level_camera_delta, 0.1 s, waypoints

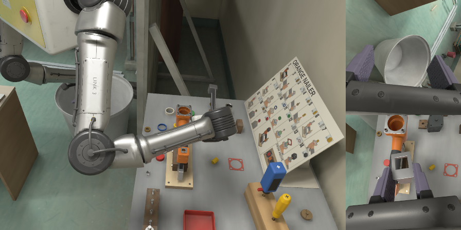R 138 630 655, -15 71 69, 98 -1 22, 33. L -417 904 1119, -65 72 24, -31 -54 78, 94. Base. Camera 891, 5 67 74, 100 -8 0

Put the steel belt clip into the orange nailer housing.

R462509445516515503467 L500500500500500499500 B500500500
